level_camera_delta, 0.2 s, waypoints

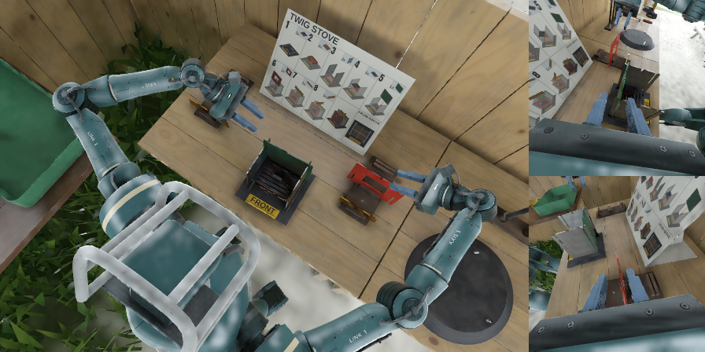R 370 939 297, -67 57 47, 57 0 82, 34. L -17 899 454, 75 56 -36, -44 1 -90, 34. Base. Camera 1122, 1 95 31, 100 -1 0

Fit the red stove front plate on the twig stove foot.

R498509502 L500500500 B500500500
